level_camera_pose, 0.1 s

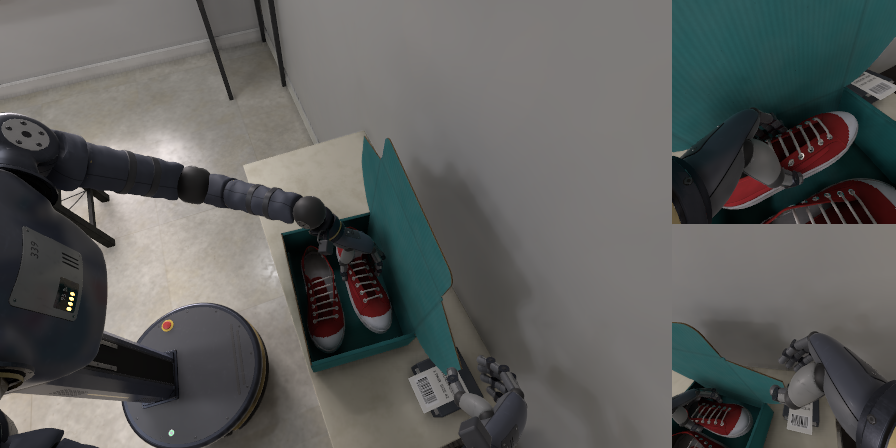R 212 601 66, -18 70 70, 97 -1 26, 36, tips 15 21 124, 21 72 125, 4 73 125, -12 73 122, -27 75 109. L 64 833 319, 9 89 -44, -98 1 -19, 65, tips 16 -5 125, 21 -85 126, 4 -84 125, -13 -82 122, -27 -86 110. Base. Camera 950, 0 88 48, 100 0 0
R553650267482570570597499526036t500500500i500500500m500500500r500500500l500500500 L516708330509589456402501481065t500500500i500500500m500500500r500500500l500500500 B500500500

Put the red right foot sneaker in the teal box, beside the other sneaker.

R553650266482569570597499526036i500499500m500499500 L516717330509589456402501480050t502471497i499519498m500510498r500502500
